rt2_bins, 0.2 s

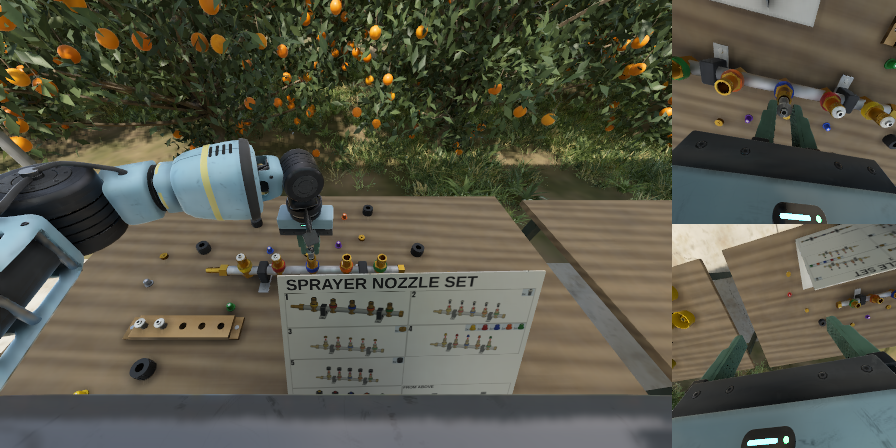R 348 -414 468, 0 0 -100, 0 100 0, 110. L 486 62 137, 0 0 -100, 0 100 0, 20. Base. Camera 152 0 569, 69 0 -72, 0 -100 0

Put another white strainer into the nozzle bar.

0 128 128 128 128 128 128 0 128 128 118 128 128 128 255 128 128 128
